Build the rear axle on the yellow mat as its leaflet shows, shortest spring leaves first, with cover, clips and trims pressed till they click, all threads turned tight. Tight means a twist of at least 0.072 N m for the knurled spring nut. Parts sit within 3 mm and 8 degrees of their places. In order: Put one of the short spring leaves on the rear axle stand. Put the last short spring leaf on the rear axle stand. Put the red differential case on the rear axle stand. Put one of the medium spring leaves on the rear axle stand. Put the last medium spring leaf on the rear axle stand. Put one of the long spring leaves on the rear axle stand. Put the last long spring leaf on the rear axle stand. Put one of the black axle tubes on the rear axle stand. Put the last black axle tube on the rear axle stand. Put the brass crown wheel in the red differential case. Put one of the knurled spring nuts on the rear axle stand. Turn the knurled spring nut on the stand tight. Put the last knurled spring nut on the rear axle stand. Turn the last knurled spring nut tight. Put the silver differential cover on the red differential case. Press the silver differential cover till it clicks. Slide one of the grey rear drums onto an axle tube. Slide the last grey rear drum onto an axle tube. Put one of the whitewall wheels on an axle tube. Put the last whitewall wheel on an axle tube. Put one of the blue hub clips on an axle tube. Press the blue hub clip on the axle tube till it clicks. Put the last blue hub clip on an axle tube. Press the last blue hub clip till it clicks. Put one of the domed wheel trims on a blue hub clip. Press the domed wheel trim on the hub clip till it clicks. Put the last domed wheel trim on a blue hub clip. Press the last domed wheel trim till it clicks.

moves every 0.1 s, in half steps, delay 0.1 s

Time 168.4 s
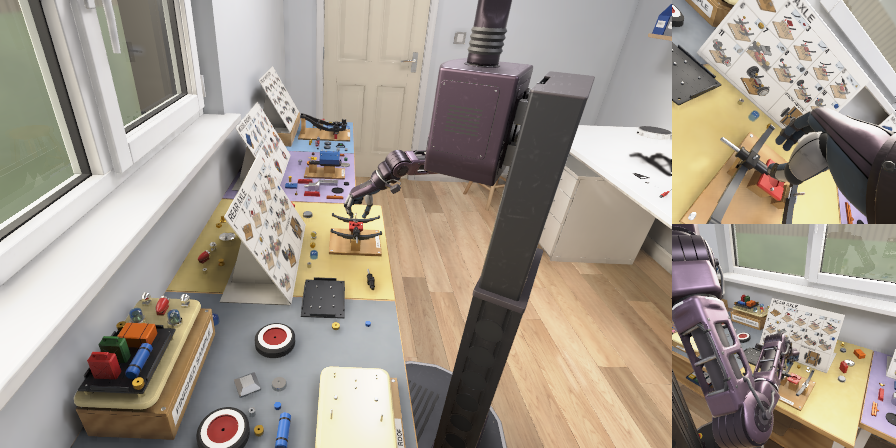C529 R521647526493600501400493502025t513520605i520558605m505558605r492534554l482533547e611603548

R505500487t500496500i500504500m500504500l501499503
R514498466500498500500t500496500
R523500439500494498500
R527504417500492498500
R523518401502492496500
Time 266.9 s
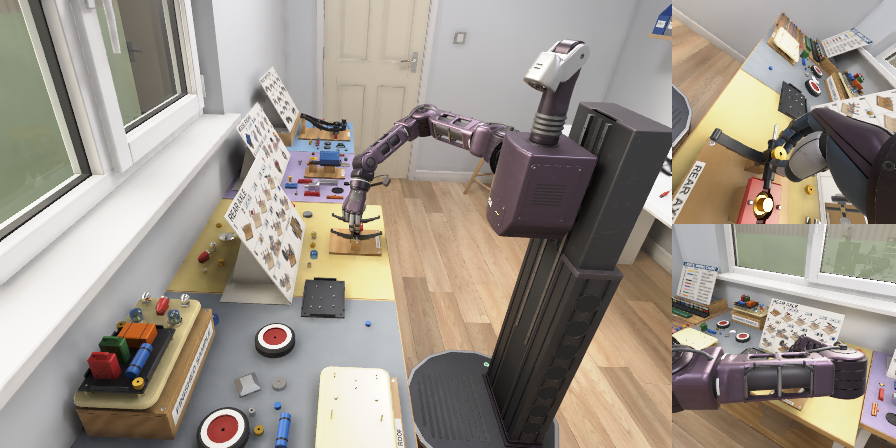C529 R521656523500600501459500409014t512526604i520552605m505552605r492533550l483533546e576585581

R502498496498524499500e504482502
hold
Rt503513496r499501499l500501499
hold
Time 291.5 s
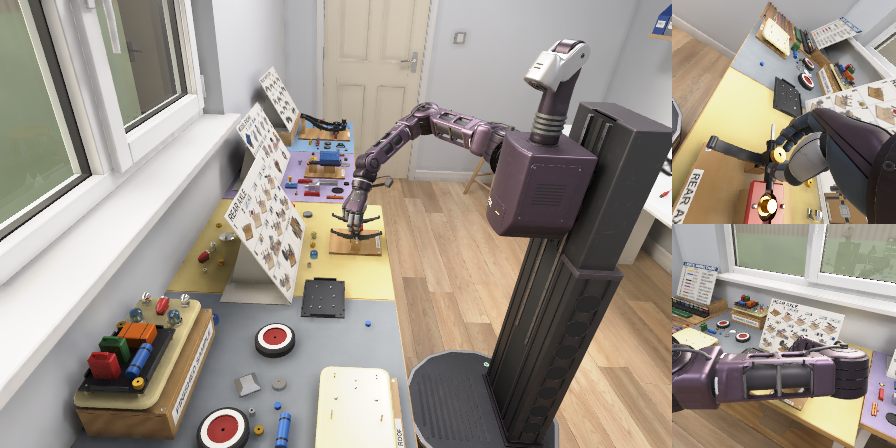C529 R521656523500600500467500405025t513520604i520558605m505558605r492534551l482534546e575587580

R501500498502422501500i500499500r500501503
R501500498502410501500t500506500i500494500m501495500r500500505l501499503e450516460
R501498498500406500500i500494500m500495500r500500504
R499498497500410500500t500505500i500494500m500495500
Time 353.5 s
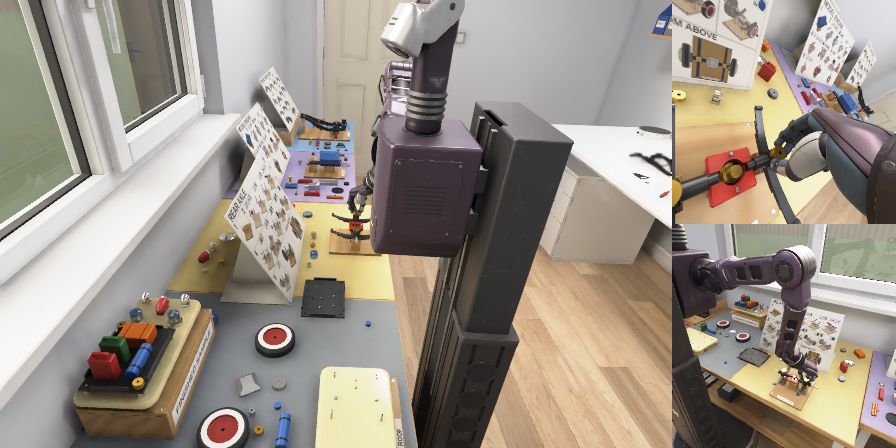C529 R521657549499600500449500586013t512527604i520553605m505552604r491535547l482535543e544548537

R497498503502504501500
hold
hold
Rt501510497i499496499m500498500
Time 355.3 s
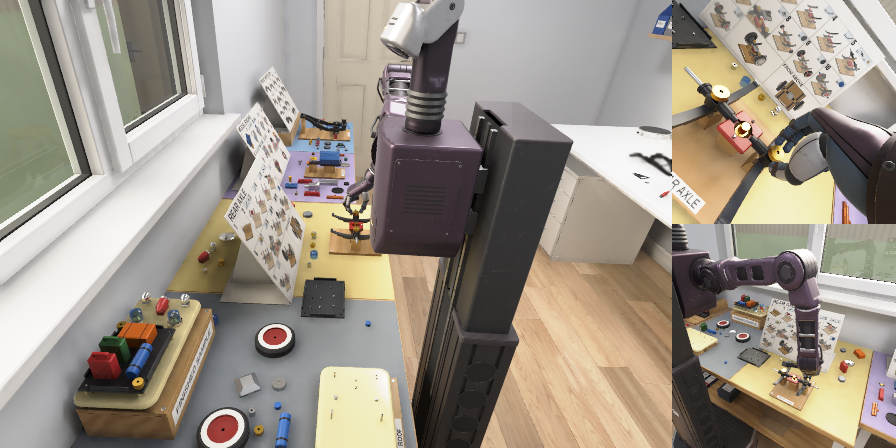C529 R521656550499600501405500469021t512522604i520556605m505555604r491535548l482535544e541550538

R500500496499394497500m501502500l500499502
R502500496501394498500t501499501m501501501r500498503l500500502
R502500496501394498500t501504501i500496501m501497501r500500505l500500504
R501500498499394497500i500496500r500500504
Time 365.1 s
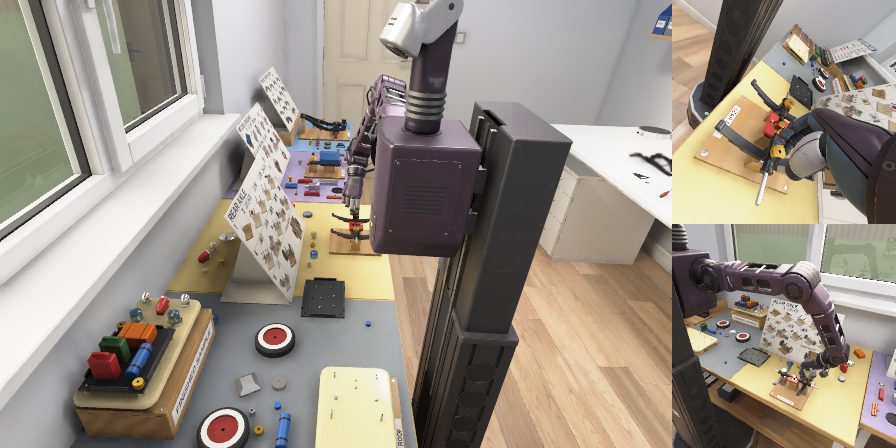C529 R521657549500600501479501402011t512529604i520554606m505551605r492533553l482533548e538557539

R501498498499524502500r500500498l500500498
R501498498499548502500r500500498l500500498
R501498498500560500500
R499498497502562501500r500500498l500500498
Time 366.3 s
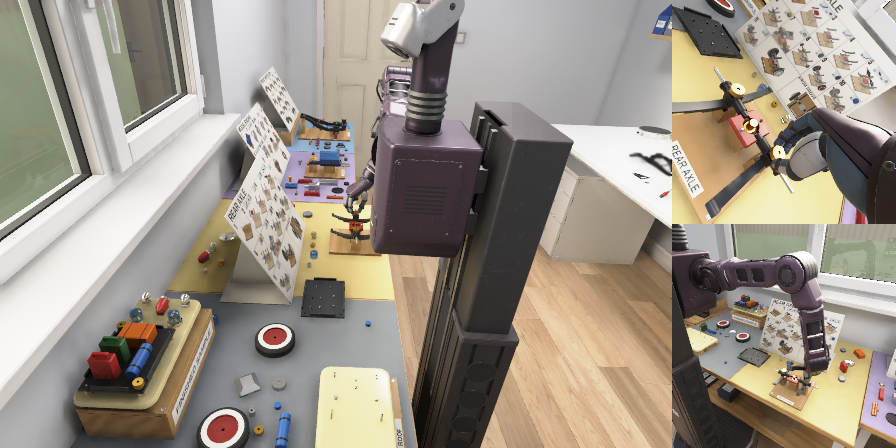C529 R521657549499600501403500476011t510528604i520553606m506550604r491534548l482535543e545549538

R497498497500562500500
R497498497500560500500t508521491i498487495m499493497r500501500
R498498495500560500500t509523490i498486494
R496498494501560503500t510523491r500501500
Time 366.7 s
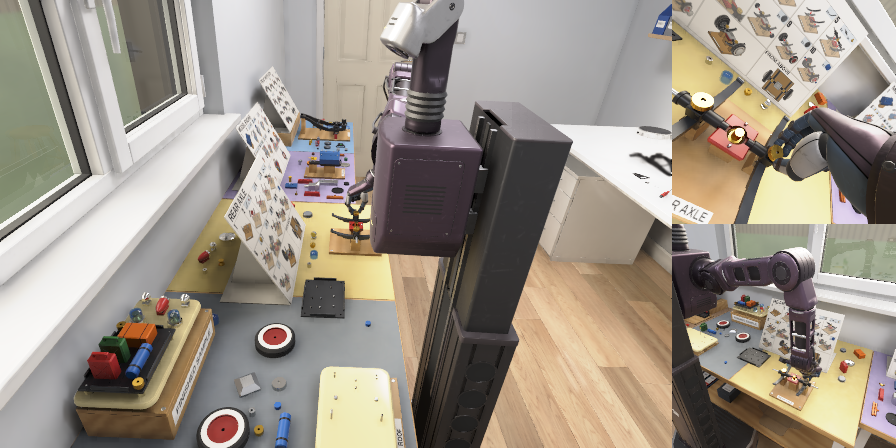C529 R521657550500600500402500521007t508530603i520552606m505547603r492535547l482535542e549547537

R494498493501560503500t511522491i497485494m500498499
R494498493500560500500
R494498493500560500500t508522491i497487496m500494498
R492498493500560500500
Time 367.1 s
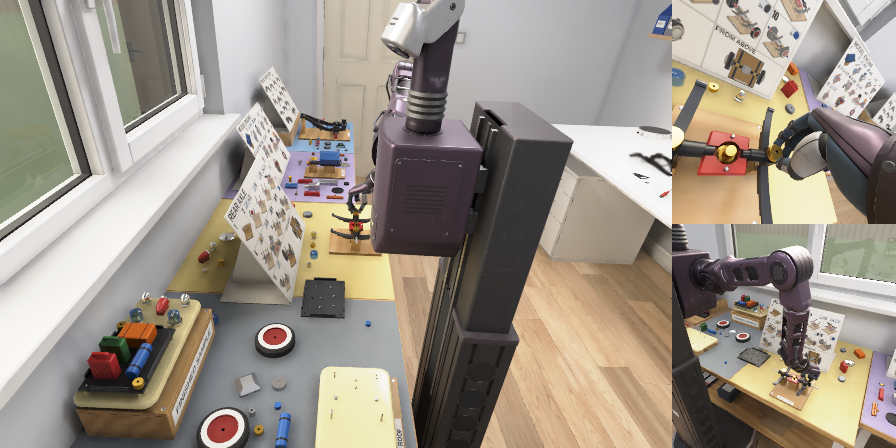C529 R522657550500600501421499561003t506533602i520551605m505545602r492536547l482535542e549547537

R492498493500560500500
R492498493500556500500i498487495m499494497
R495498491500534500500t509511496i499489496m499494497
R495498491500512500500t509506499i499492498m499495498
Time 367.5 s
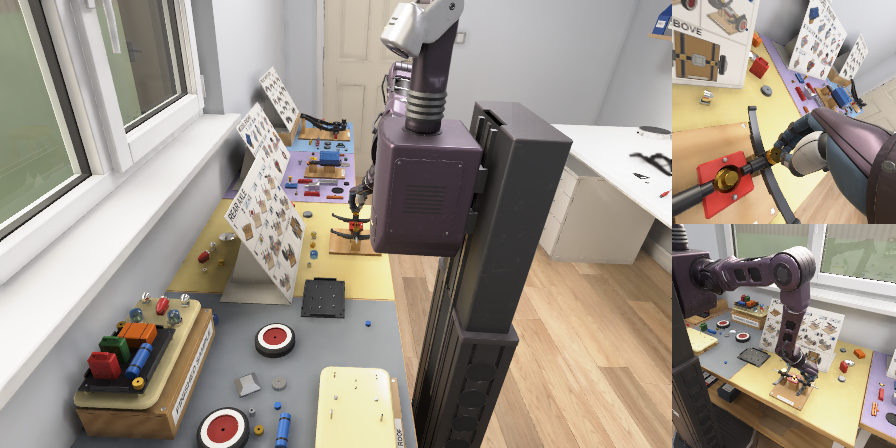C529 R521657550500600501452499588000t505540600i519549605m506546604r492536547l482535542e546548537

Rt509503500i499493498m499496498
Rt508500501i499495499m499496499
Rt508499501i499495498m500497498
R494500489500500500500t508495502i500498499m500499499r500500501l500500501
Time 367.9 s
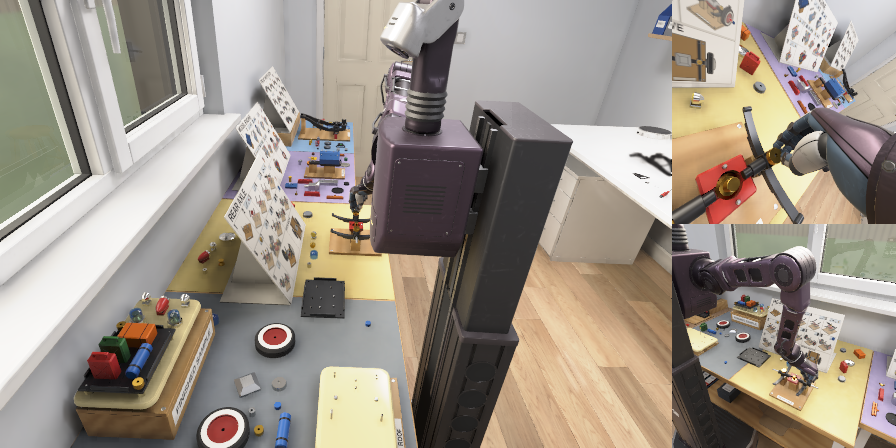C529 R521656550500600501454499589000t505540600i520549606m505548605r492536547l482535542e546548537

R494502489497500501500t508487504i500504500m500505500r500499503l501498505
R494502489497498501500t507482504i500508500m500508500r500498507
R494502489500488500500t507479505m500507500r500499504l501498505
R491502490500460500500t509476505l500499503
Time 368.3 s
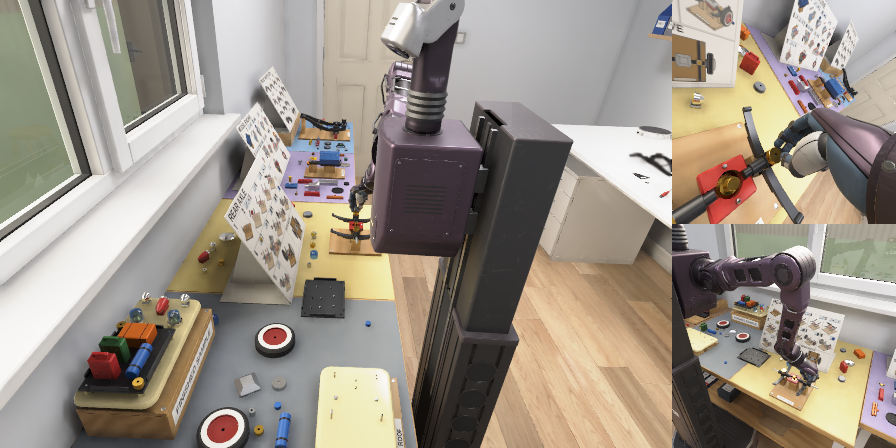C529 R522656550500600501452499588007t505536600i520556605m505555605r492534552l482533547e546547537

R492504493499430502500t511476505r500500502l500499502
R494508493497420501500t513478504r500499502
R496508498500426500500t510486502r500500502l500500501
R500500500500434500500t500502500r500500502
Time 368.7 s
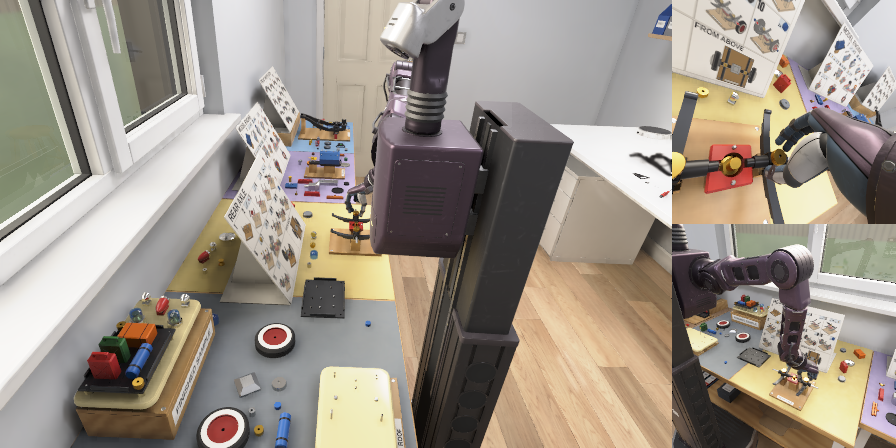C529 R520657549499600500415499553032t517512605i520557606m505557605r492534554l482532549e548547536

R501498498500440500500t496508500
R501498498501442498500t495509499
R499500497500440500500
R497500497500430500500
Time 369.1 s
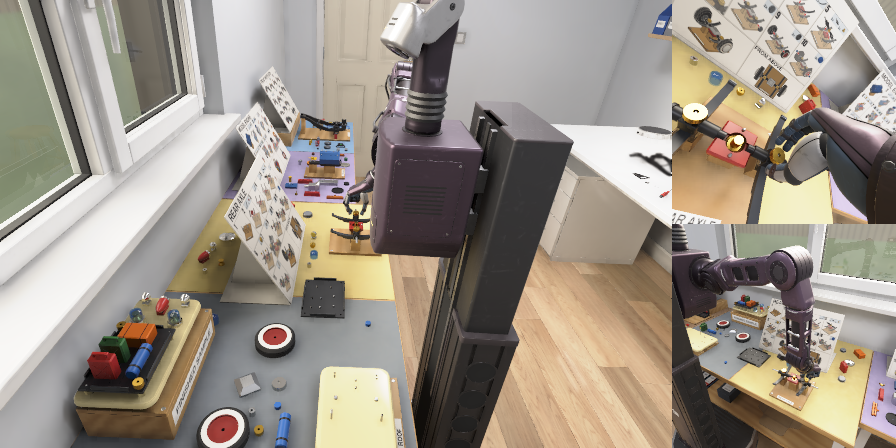C529 R521656549499600500401499511024t513520604i520557606m505557605r492534556l482533550e548548537

R497500497500418500500
R499500497500410500500
R500500496500404500500
R500500496501398498500
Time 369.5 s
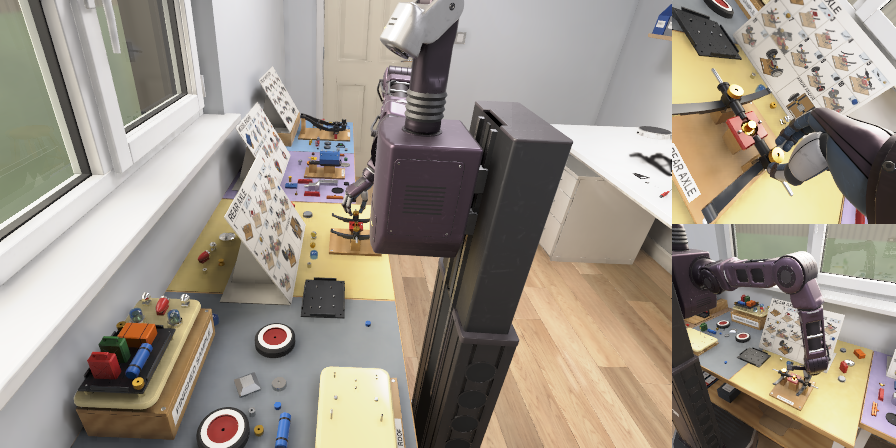C529 R520657549499600500414499449024t513521604i520557606m505557605r492534556l482533550e542552538

R502500496501398498500t500504500i500494500m500496500
R501500498501398498500t500510500
R501498498501406498500i500494500m500495500
R501498498501442498500t500498500m500495500
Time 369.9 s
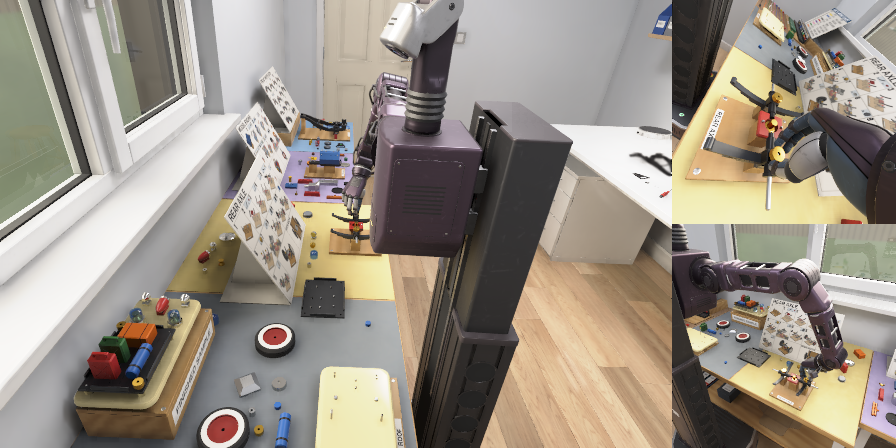C529 R521657549500600500469500405015t513525605i520553606m505553605r492534556l482533550e538557539

R499500497500482500500i500499499m500495500
Rt500507498i499494498m500498499r500500499
Rt501519495i498490497m500495497r500500498l500501498
Rt502525491i498488496m500492495r500500497l501500498
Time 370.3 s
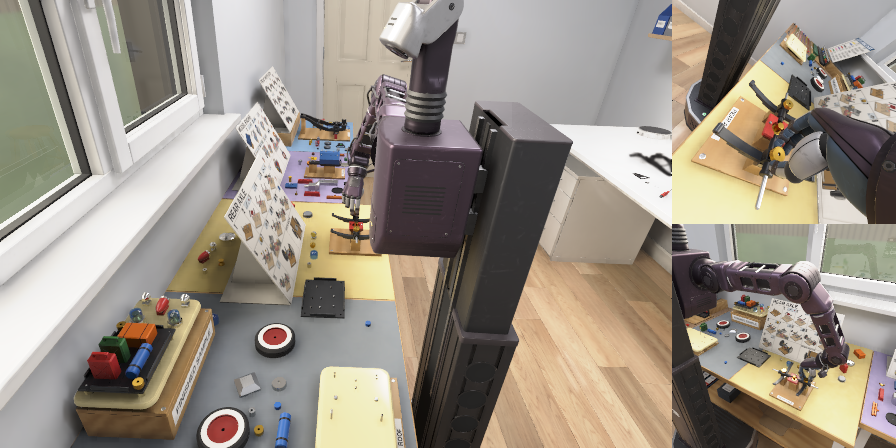C529 R521657549500600500477500403013t513526604i520552606m505551605r492534555l482533549e538557539

Rt502519494i498489496m500493496l501500498
Rr500500498l501500498
R499498497r500500498
R497498497t502519493i498489496r500500498l500500498
Rt502520493i498488496r500500498l500500498
Rm499493497r500500498
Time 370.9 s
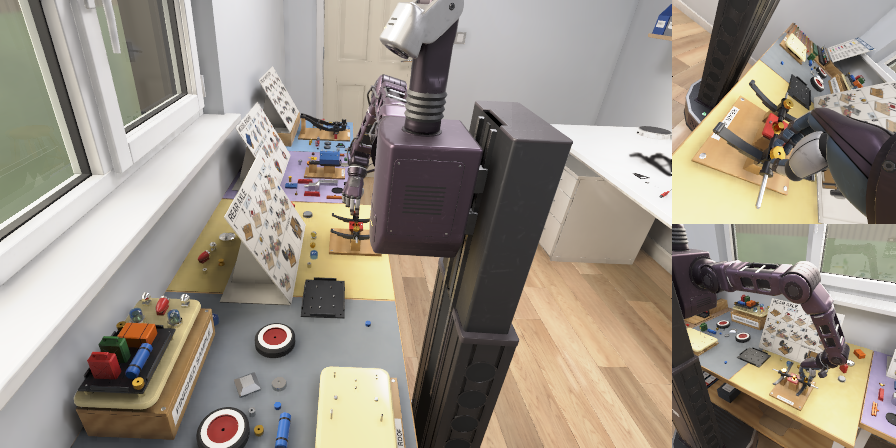C529 R521657549500600500477500403012t513526604i520552606m505551604r492534550l482533545e538557539

Rt502521492r500500498l500500498
Rr500500498l500501498
Rt503524491i497486495m500492497r500501498
R497498497500514500500t503525489i497485494
R497498497500536500500l500501499
R497498497500554500500r499501499
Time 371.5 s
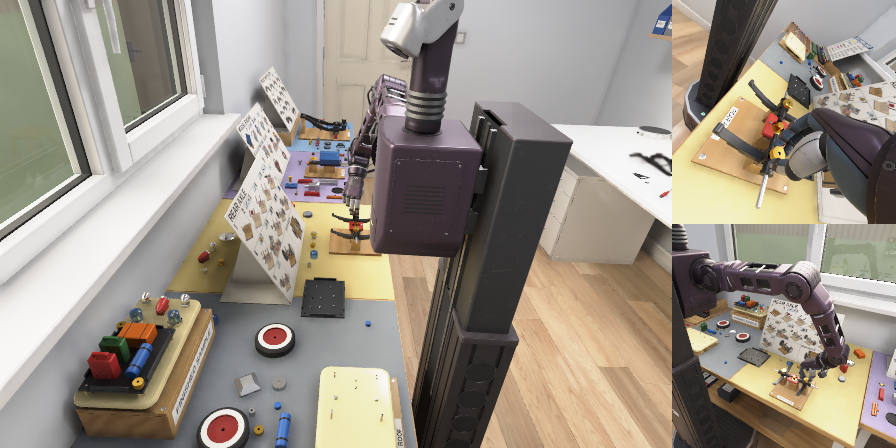C529 R521657549500600500470500405011t512527604i520551606m504550604r492534548l482534543e539556539

R497498497500560500500m500492496
R496498498500562500500
R496498498500562500500
R496498498500564500500t508525490i498487495m500491496r500501500
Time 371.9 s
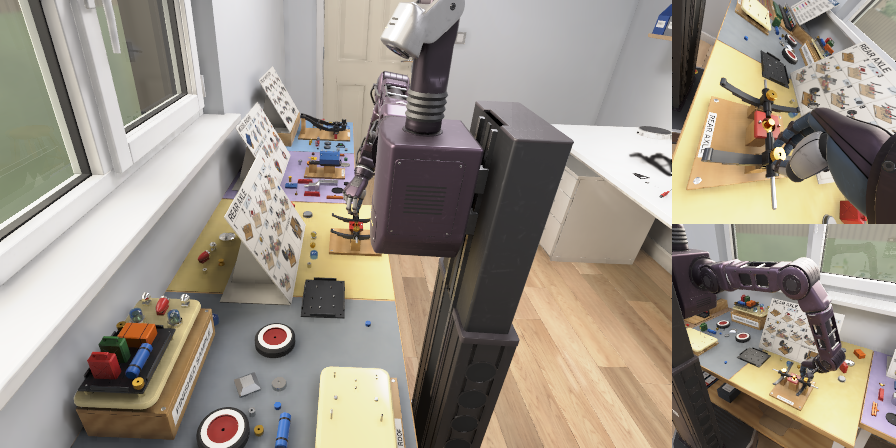C529 R521657549500600500433500426011t509527604i520550605m505551605r491535547l482535543e540553539

R494498498500562500500
R494498498500552500500t511525490i497487495
R496496498502538501500
R497498497500526500500
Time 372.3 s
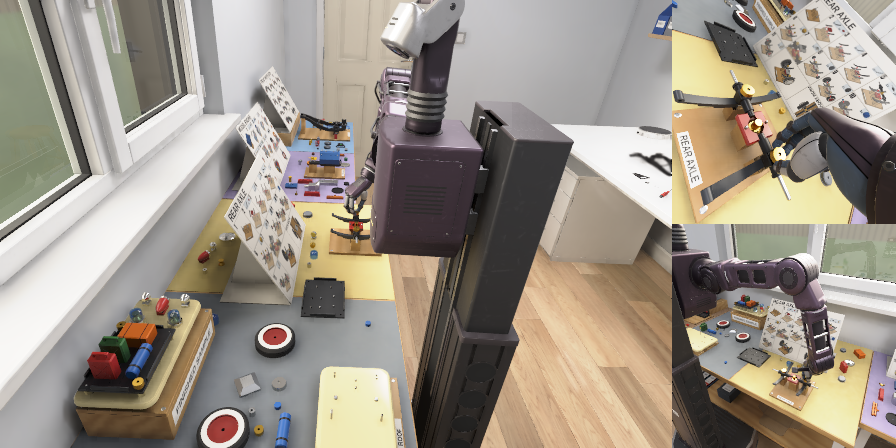C529 R521657549500600500410500457010t507527604i521549605m505550604r491536547l482535543e543551538

R497498497500522500500t513525489
R497498497500520500500
R497498497500520500500
R497498497500530500500t515526489i496486494
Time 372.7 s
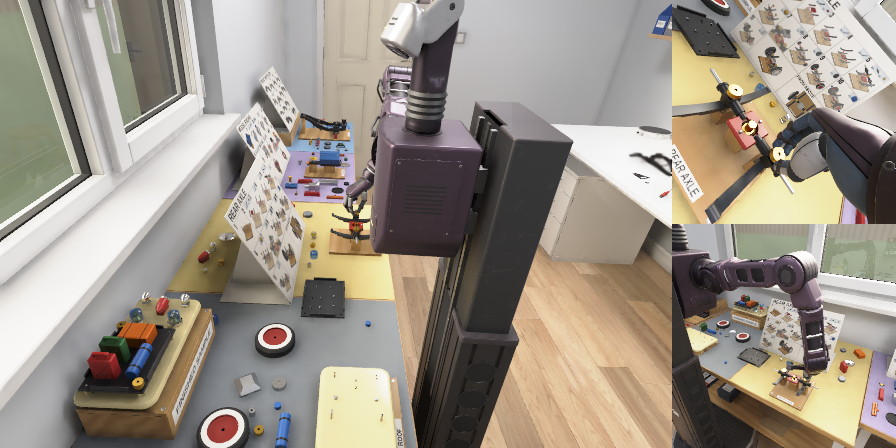C529 R521657549500600500404500472009t507528604i521550605m505550604r491536547l482535543e544550538

R497498497502546501500
R497498497500548500500
R498498495500538500500
R499498497500486500500t516526488m500493497
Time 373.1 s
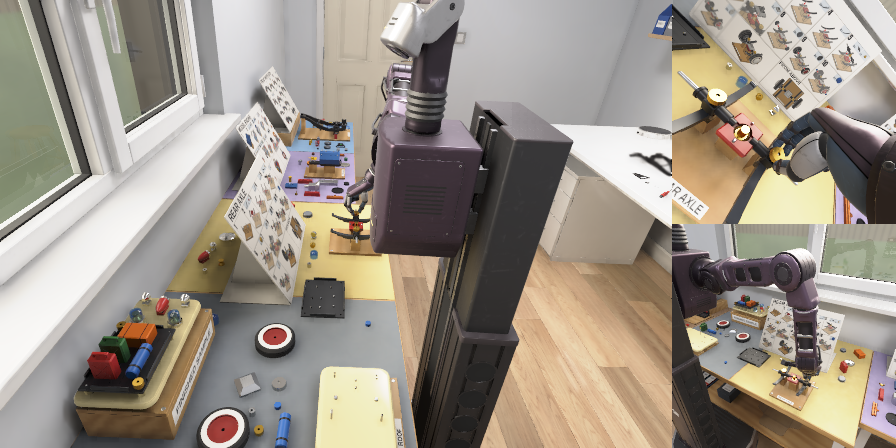C529 R521657549500600500400500500010t507527604i520550605m505549604r491536547l482535543e547548537

hold
R497500497
hold
hold
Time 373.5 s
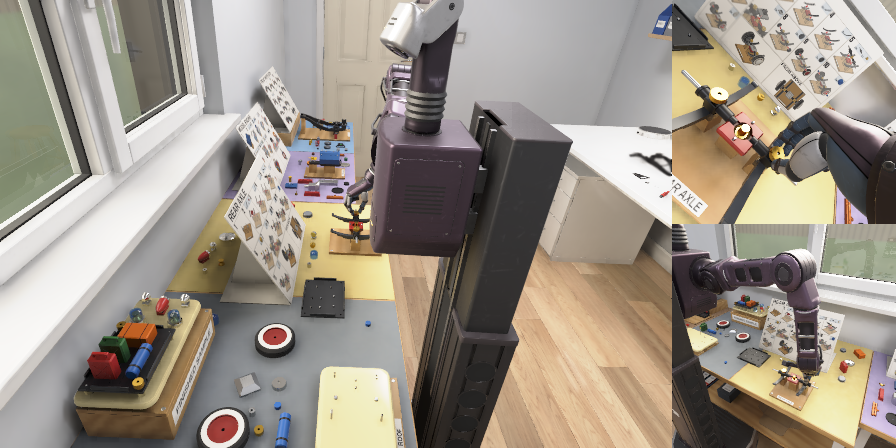C529 R521657549500600500400500490010t510527604i520551605m505549604r491536547l482535543e546549537

R499498497500500500500
Rt515527488i497483493m499494497
hold
hold
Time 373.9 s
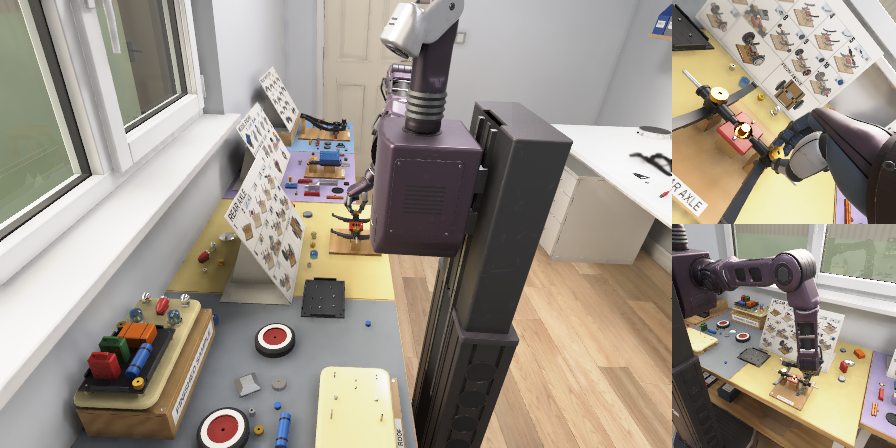C529 R521657550500600500401500490010t512527604i521551606m504549604r491536547l482535543e546549537

Rt507518494i497488496m500497499
Rt499504499i498497499m501499500
Rt496499500i499501500m501502500
Rt497497500i500504500m500504500
R499500497t499494499i500507500m500507500r500500501l500500501
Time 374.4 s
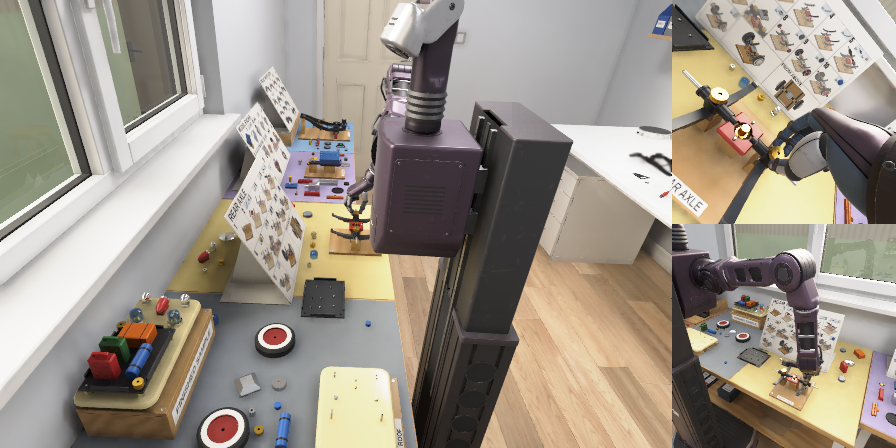C529 R521657549500600500401500490014t512525605i521553606m505550604r491536547l482535543e546549537

Rt500493499i499508499m500510500l500499503
Rt501495500i499504500m501506501r500498505l501498503
Rt501499501i499501500r500499503l500499504
R498492499t501501500
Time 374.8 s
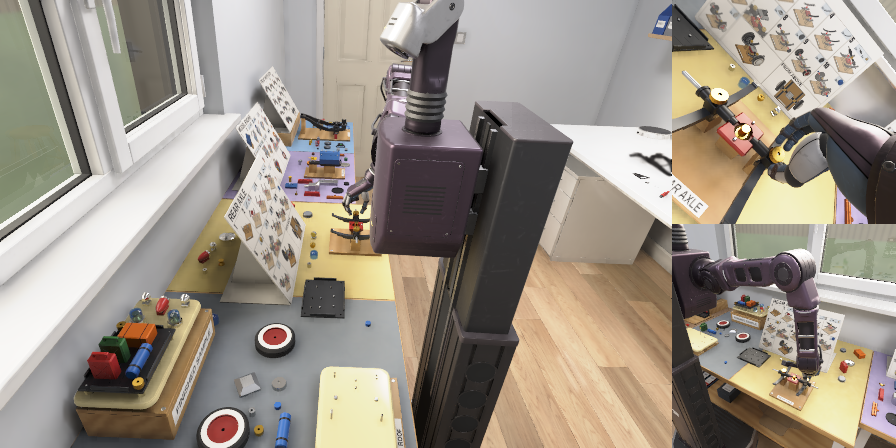C529 R521657549500600500400500490029t512518604i520560605m505559605r492535550l482533545e546549537

R498470499r500500502l500500501
R497450503l500500501
R497450514l500500501
R496462520r500500502
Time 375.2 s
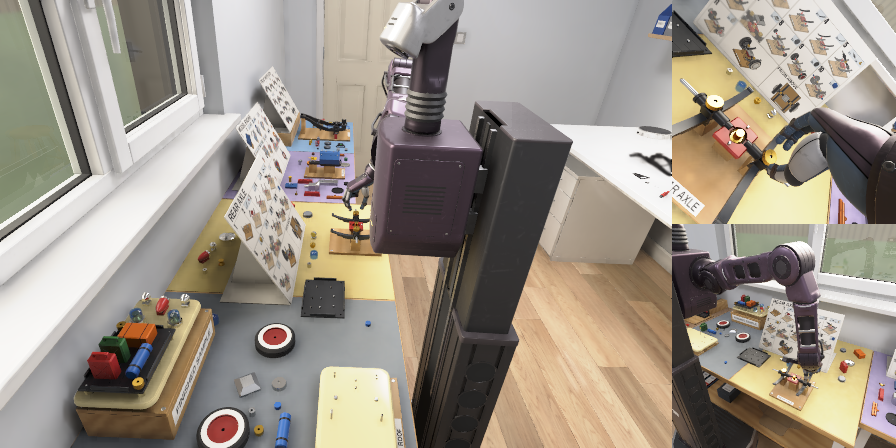C529 R521650550500600500400500490027t512520604i520559606m505559605r492534553l482533548e546542535

R497480514l501500501
Rr500500502l501500501
hold
Rl500500501
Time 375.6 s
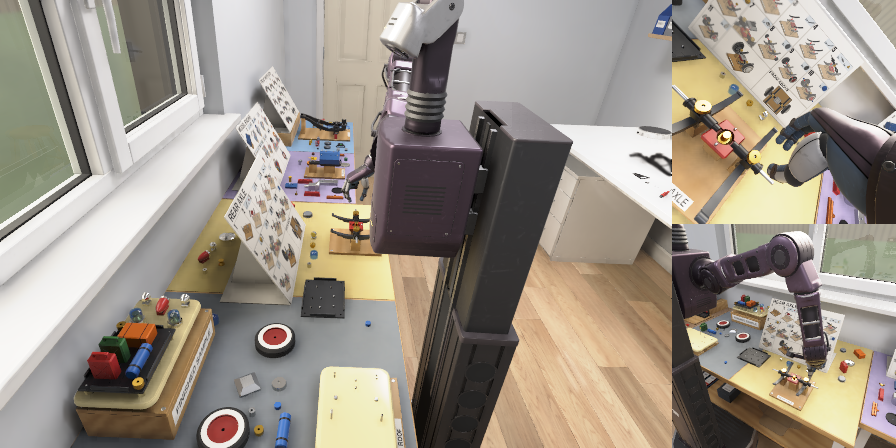C529 R520646553500600500400500490027t512520604i520559606m505559605r492534555l482533549e546540535

hold
hold
R501500498
R500502500
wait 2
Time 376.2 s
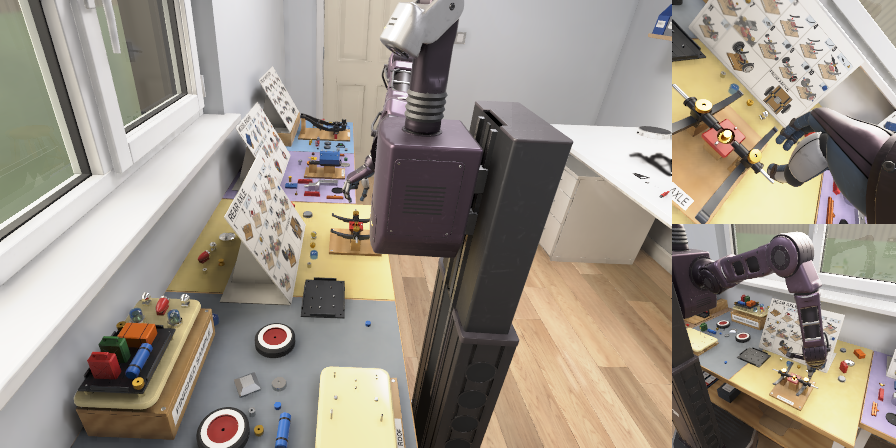C529 R520647553500600500400500490027t512520604i520559606m505559605r492534555l482533550e546541535

R499498497
Rt500497501i500502500m500503500
R491500479500496500500t500485501i500514500m500515500
R480502455500488500500t500486500
R466502424500478500500
R457502398500470500500
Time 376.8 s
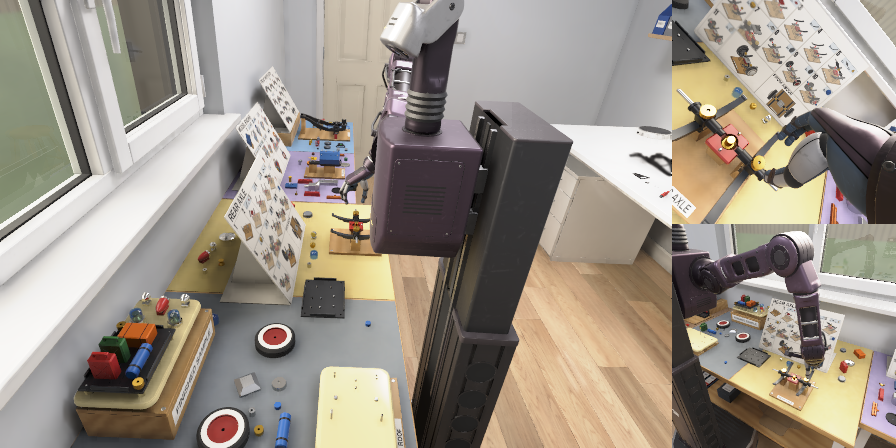C529 R518647547500600500401500484052t512507605i520571606m505572605r492534555l482533550e547539535

R453502383500464500500
R450502380500462500500
R447502377500460500500
R446500374498458499500
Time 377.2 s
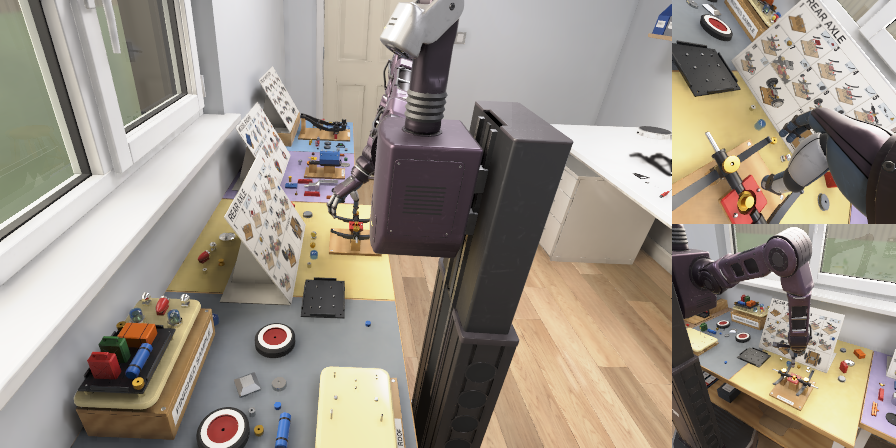C529 R508647523500600501409500459055t512505604i520573606m505574605r492534555l482533550e548541535

R447502375498458499500
R449504376497458501500
R448504373499458502500
R448506373500458500500
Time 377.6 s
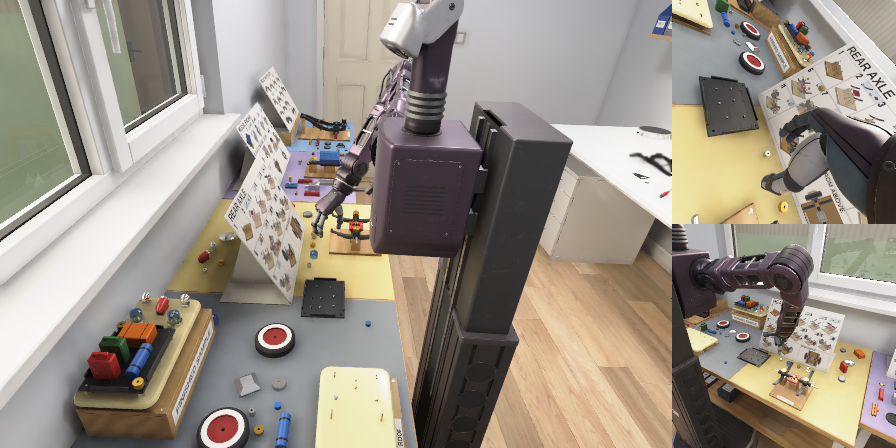C529 R497648497500600500426500433055t512505604i520573606m505574605r492534555l482533550e546555538

R447506375500456500500
R447508375500456500500
R447510375500456500500
R449512377499456502500
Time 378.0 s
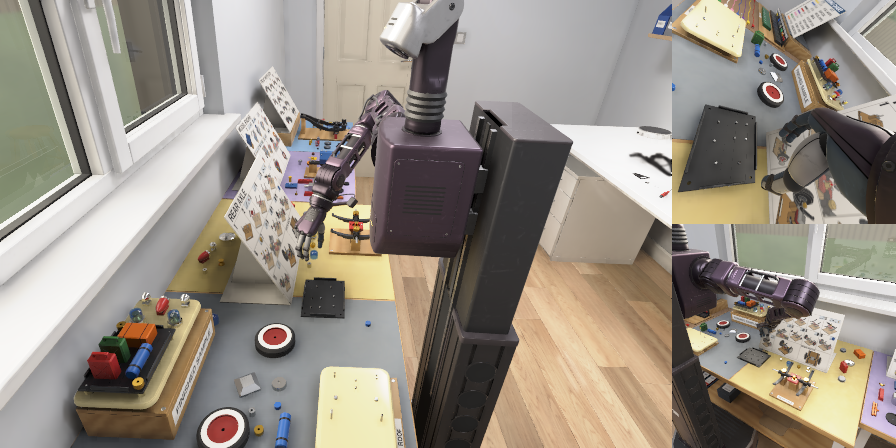C529 R485649471500600500450500413055t512505604i520573606m505574605r492534555l482533550e527578538

R449514376499456502500
R449514376500456500500e375582431
R451516376500458500500e376566417
R451518376500458500500
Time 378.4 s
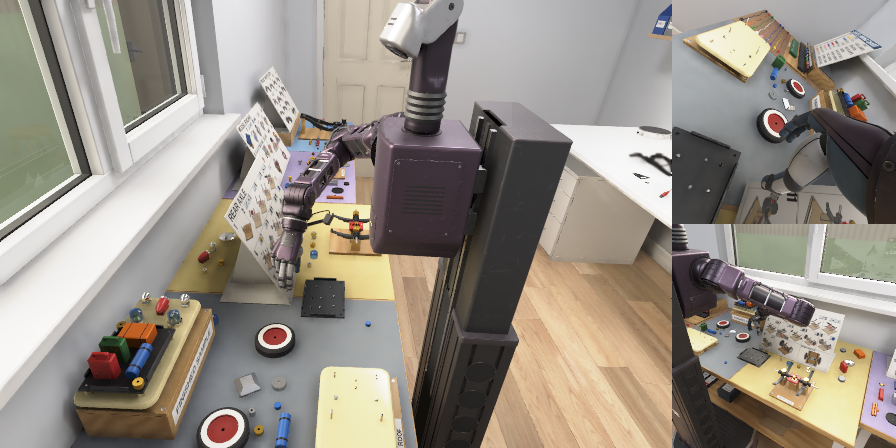C529 R474653445500600500481500402055t512505604i520573606m505574605r492534555l482533550e501596524

R453522377500456500500
R453522377499456502500
R455524378499458502500
R456524376500460500500
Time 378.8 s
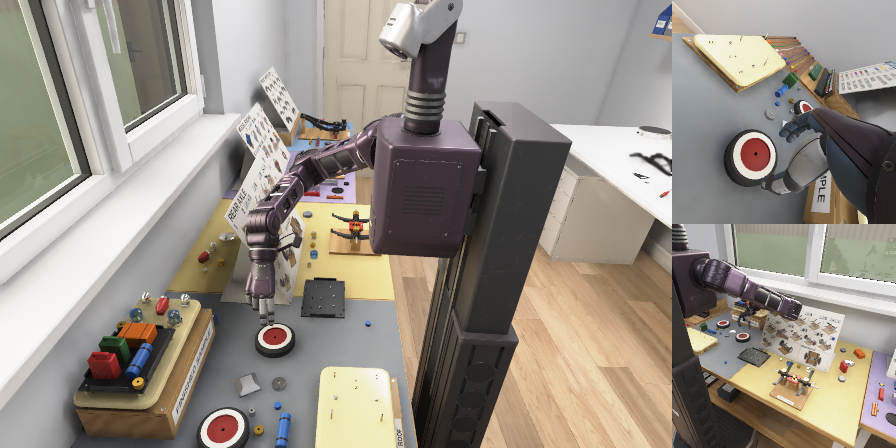C529 R464657419500600500513500401056t512505604i520573606m505574605r492534555l482533550e480604499

R458524381500460500500
R462524387500462500500
R469518407499470502500
R478514433499478502500
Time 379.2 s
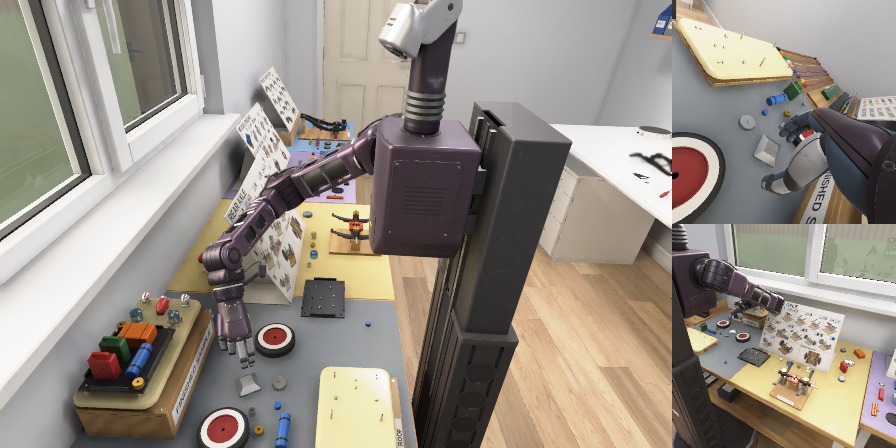C529 R455663395501600500541500409055t512505604i520573606m505574605r492534555l482533550e470607471

R489508463501488503500
R497502486
R501500498499500502500
hold
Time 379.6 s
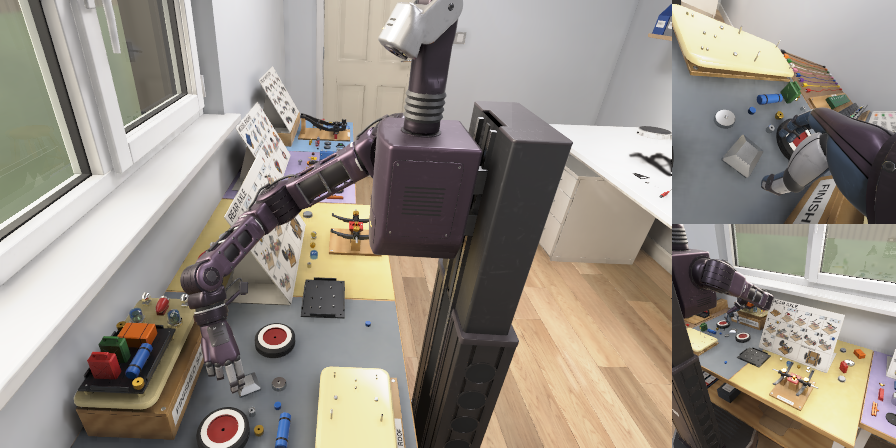C529 R453664388501600501548501412056t512505604i520573606m505574605r492534555l482533550e470607464

hold
R505492487502508494500
R511480472506516485500
R515468459512528475500
